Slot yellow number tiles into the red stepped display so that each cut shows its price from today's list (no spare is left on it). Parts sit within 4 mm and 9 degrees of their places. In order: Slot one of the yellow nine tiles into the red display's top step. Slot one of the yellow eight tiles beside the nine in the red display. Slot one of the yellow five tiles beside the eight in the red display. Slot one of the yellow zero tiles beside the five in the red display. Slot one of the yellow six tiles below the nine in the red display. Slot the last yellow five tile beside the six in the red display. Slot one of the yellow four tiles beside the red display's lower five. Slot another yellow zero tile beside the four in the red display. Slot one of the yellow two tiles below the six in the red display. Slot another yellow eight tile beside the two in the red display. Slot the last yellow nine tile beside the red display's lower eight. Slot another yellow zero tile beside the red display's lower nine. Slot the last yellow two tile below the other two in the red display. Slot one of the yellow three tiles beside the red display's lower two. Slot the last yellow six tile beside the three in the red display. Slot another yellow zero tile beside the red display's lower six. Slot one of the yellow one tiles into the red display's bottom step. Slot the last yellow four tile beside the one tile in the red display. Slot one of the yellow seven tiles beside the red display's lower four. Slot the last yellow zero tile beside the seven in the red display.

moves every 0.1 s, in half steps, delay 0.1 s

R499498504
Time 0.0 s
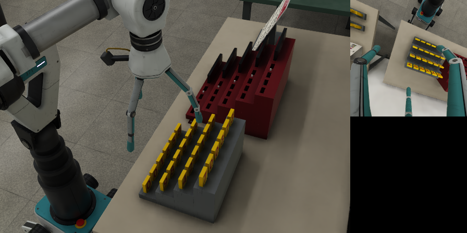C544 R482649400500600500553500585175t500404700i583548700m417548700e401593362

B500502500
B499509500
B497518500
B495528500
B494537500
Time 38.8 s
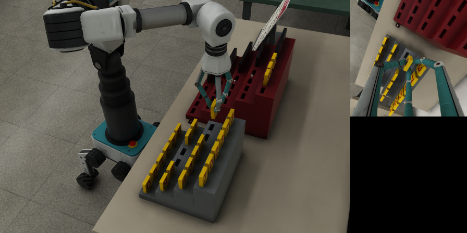C544 R522695463501600500592499461015t500489701i514508700m487508700e431613447

R610430555e607474570
R623458562
R630482565
R626498564
R612510556
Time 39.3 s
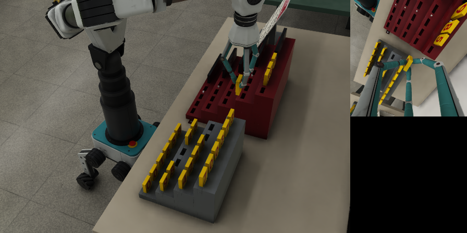C544 R543681473500600500592500461015t500489701i514508700m487508700e452608461

R590518546e587530565
R563526533
R536524520
hold
R505506505
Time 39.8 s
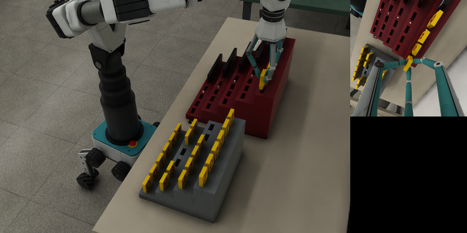C544 R561685482500600500592500461015t500489701i514508700m487508700e468614473

hold
hold
hold
R498502502
R496506501500502500500
R496514501
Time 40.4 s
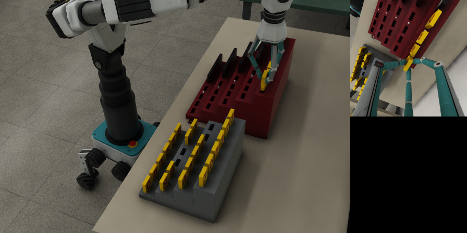C544 R561686482500600500592500461015t500489701i514508700m487508700e469614473

R496518501
R498520502500502500500
R499518504
R499516504
R499514504
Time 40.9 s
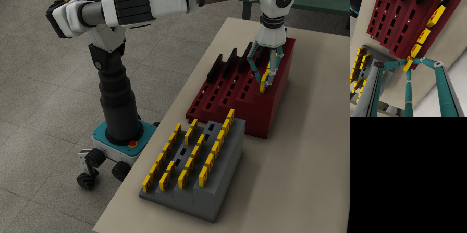C544 R561690481500600500591500459015t500489701i514508700m487508700e469616472

hold
hold
hold
hold
R498500502t500502499i499500500m500499500
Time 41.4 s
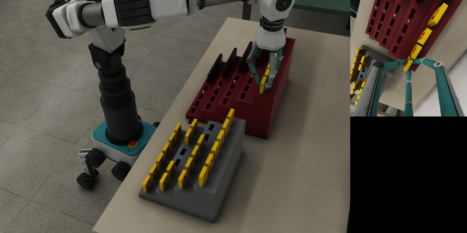C544 R561692482500600500591500459015t500489701i514508700m487508700e469617472

Rt500501500i500500501m500500501
R498498502t500499500i501500500m499500500
R498492502t500499500i502500500m498500500
R499476504t500498499i503500499m497501499
R499456504t500498500i503501500e503484514
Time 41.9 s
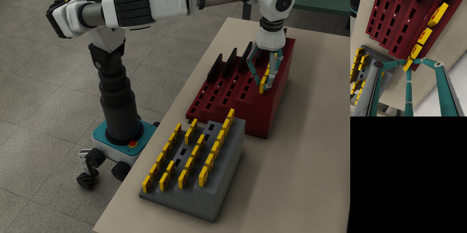C544 R561692481500600500591500459019t500486701i515509700m485509700e469617471

R497432505t500490500i507504500m493503500e501476518
R488418500t500487499i509506500m491505500e495468515
R458434492t500491499i506504500m494503500
R422468484500498500500t500497499i501501500m499500500
R394512477i498499500m501499500
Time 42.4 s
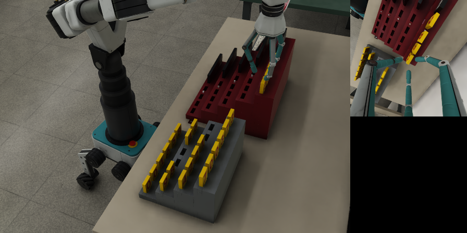C544 R558680481500600500591500459042t500473700i524514700m476514700e467611473

R385544475
R386566477e406506422
R390576478
R390578480
R390582480500498502500
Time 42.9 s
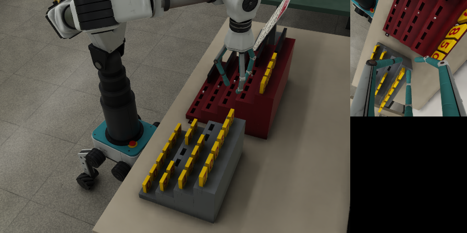C544 R536690475501600500592499460040t500473699i523513700m477513700e447609457

R392584479
R394586479e415532449
R401592480
R407594483
R424592486
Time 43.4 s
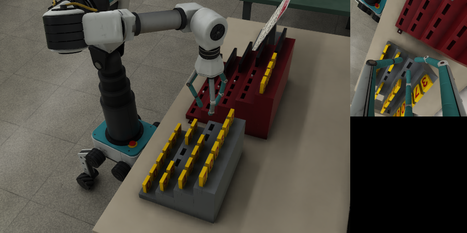C544 R515708470500600500592500461040t500473699i522513700m477513700e430615446

R443584490
R464568494
R482550499
R492530501e495510495
R496514503e498502498
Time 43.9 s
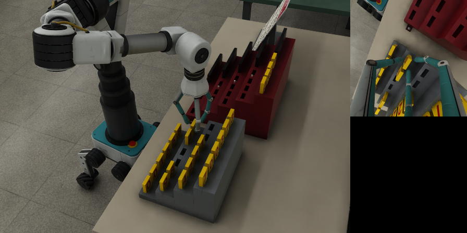C544 R506723468500600500592500461040t500473699i522513700m477513700e422623440

hold
hold
hold
Rt500504501i495497500m505497500
Rt500503501
Rt500503501i495497500m505497500
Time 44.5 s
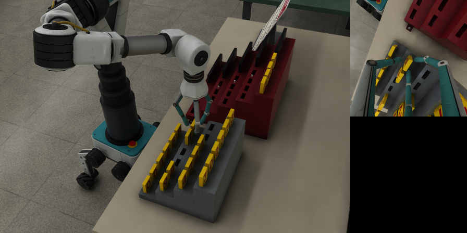C544 R505724468500600500592500461037t500474700i521513700m479512700e422623440

Rt500504501i495497500m505497500
Rt500505500
Rt500506500m503498500
Rt500507499i499499500
Rt500507499
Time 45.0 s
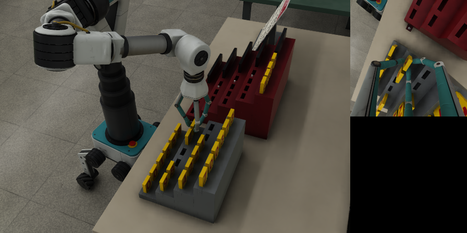C544 R505724468500600500592500461020t500482701i514508700m486508700e422623440

Rt500507499
Rt500507499
Rt500507499
Rt500508498i499497499m500497499
Rt500510497i499495499m500496499
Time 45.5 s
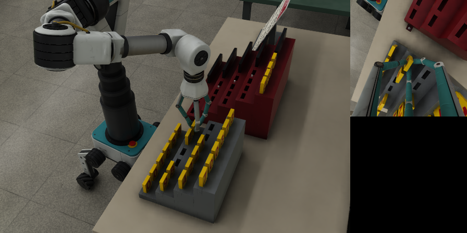C544 R505724468500600500592500461017t500489701i514509700m487509700e422623440

Rt500509497i498493498m500494499
R501492504i498492498m501492499
R501480504
R503458506
R506436509
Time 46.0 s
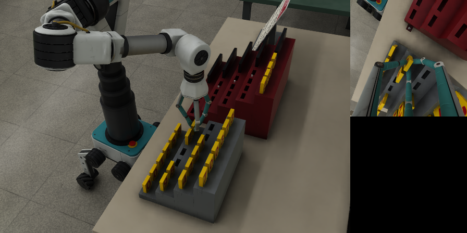C544 R505724468500600500592500461016t500489701i513508699m486508700e422623441

R520416523
R543404543
R565402563e560450540
R582410578e581448550
R592422591e594456558
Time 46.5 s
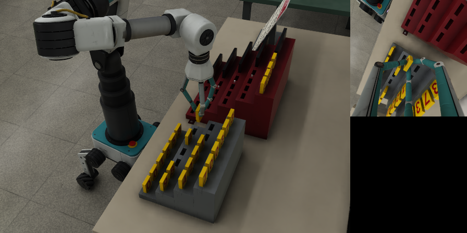C544 R511708473500600500592500461016t500489701i513508699m486508700e426616444

R599434596e601464565
R602446599e607474570
R606452600e605482574
R605454603e604486580
R605458603
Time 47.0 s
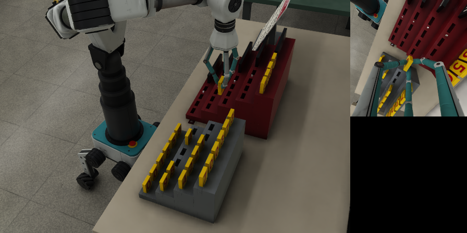C544 R531695491499600500592501461016t500489701i513508699m486508700e447608458

R607464602
R607476604
R601496597e595522594
R587518584e583528584
R562536562
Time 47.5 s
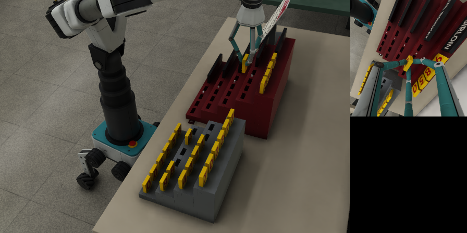C544 R552689511499600500592501461016t500489701i513508699m486508700e468609476

R538544538
R518538519
R505524507
hold
R499502504500500498500
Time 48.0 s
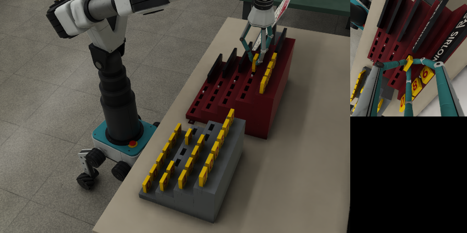C544 R561697519499600500592501461016t500489701i513508699m486508700e476613484

hold
hold
R498502502
R496508503500498500500
R496514503
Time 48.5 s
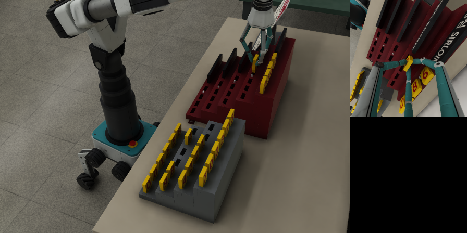C544 R561697519500600500592500461016t500489701i513508699m486508700e476613484

R496518503
R498520502
R498520502
R500518502
R500514502
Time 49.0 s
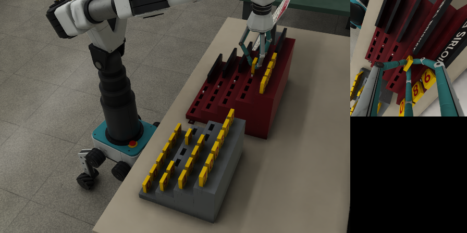C544 R560701519500600500592500462016t500489701i513508699m486508700e476615483

hold
R498504502
hold
hold
hold
